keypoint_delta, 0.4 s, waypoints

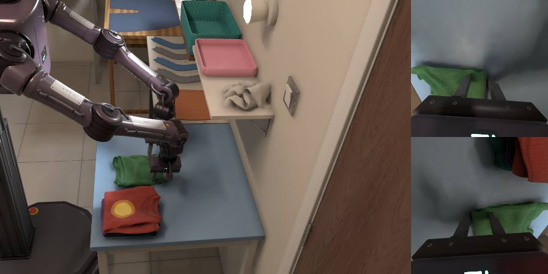R -66 1184 1185, -18 96 20, -96 -13 -25, 42. L -94 1184 1300, -12 96 -25, 97 17 18, 41. Base. Camera 1203, 6 63 77, 100 -9 0

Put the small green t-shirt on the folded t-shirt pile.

R498501499495500499503501501 L498502498494500502503502503 B500500500
